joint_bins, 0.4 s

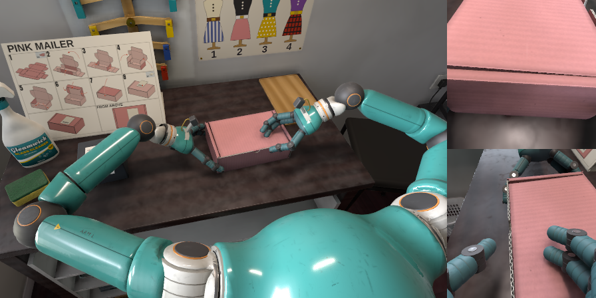R joints 80 74 -33 125 116 -53 65, 426 -41 93, 2 84 -54, 100 -2 0, 51, tips 0 -35 145, 12 34 147, -12 31 146. L joints 75 81 -40 113 126 -53 42, 482 116 29, 5 -81 -59, -100 -6 0, 126, tips 0 84 139, 12 -86 139, -12 -80 143. Torso joints 369. Base. Camera -67 216 662, 64 -15 -75, -22 -98 1

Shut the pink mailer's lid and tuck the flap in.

134 130 128 127 132 126 130 105 128 128 128 128 128 128 128 131 129 128 128 128 128 128 128 128 255 128 143 122 128 126 127 128 104 122 127 128 128 128
